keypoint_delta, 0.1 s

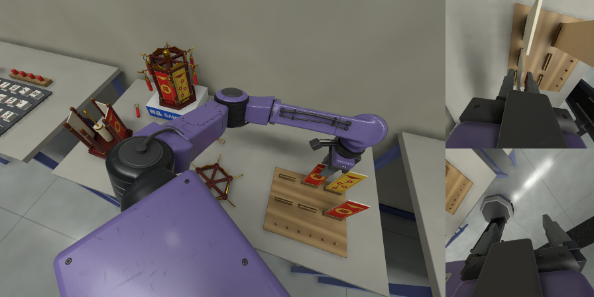R 478 358 -229, 0 100 0, 61 0 -79, 94. L 346 561 278, 0 100 0, -32 0 -95, 25. Base. Head 52 57. Camera 712, 0 84 54, 100 0 0

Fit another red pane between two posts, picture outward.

R500500500 L500499500508501524492501476 B500500500 E499500
